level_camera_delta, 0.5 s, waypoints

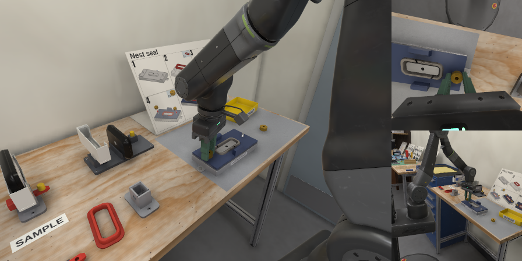R 44 393 506, 0 100 0, -51 0 -86, 27. Base. Camera 440, 1 53 85, 100 -2 0

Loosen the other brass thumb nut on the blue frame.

R500500500500479500473 B500500500
